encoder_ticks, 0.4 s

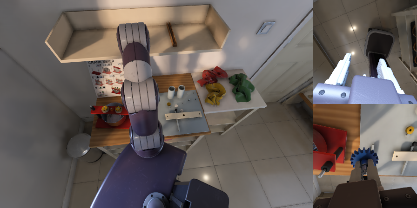R joints 58 23 29 111 -4 18 -8, 222 -457 199, -3 1 -100, -72 -69 2, 14. L joints 17 -10 33 133 0 25 -17, 260 249 293, 0 0 -100, 0 -100 0, 60. Torso joints 834. Base. Head -67 58. Camera -32 -64 896, 21 -48 -85, -92 -40 0
2708,2309,2382,3315,1999,2250,1960,14,2241,1932,2418,3560,2047,2331,1856,60,834,0,0,2048,1291,2708

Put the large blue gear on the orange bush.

2627,2298,2358,3299,2046,2285,2101,0,2241,1932,2418,3560,2049,2331,1854,60,834,0,0,2048,1293,2708
